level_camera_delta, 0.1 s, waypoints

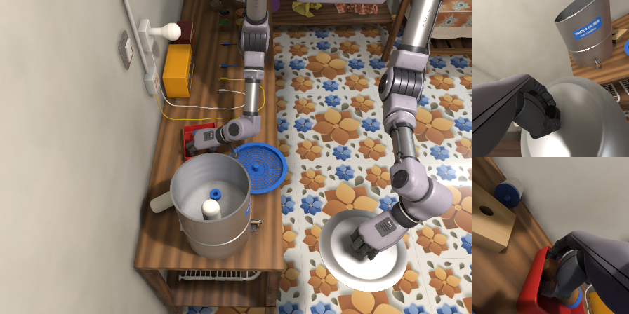R -178 1146 842, -27 92 27, -96 -25 -13, 45, tips 15 16 124, 23 75 125, 5 77 125, -12 43 56, -28 40 51. L 305 947 389, 0 100 0, 93 0 37, 25, tips 15 -26 124, 22 -65 125, 5 -67 125, -12 -59 122, -31 -60 109. Base. Camera 1923, -3 81 58, 100 4 0

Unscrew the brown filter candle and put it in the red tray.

R500499500500499499502t499499500i500501501m500500501r500499501l500500500 L500499500500499500485t503472490i499512496m500514494r500500500l500500500 B500501500
